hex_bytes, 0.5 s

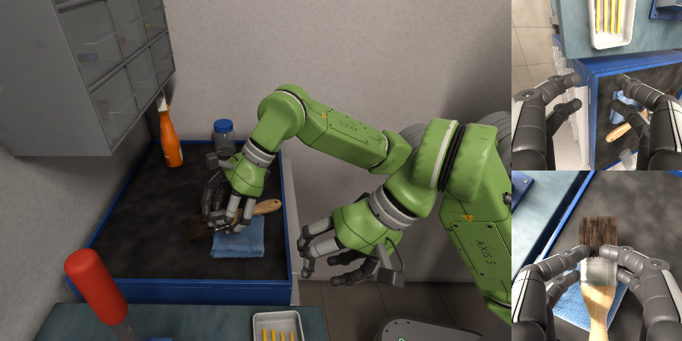R -86 420 391, -53 82 -21, -45 -7 89, 10, tips 18 -15 143, 18 11 142, -18 32 146, -18 -29 146. L 103 404 268, -43 90 8, -90 -44 1, 38, tips 18 27 147, 18 -27 147, -18 -27 146, -18 27 147. Camera 502, -1 61 79, 100 1 0

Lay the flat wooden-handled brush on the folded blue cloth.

7E970787785D809768EB2800800800800800800800800800800800800800800800800800800B23800800800800800800800800800800800800
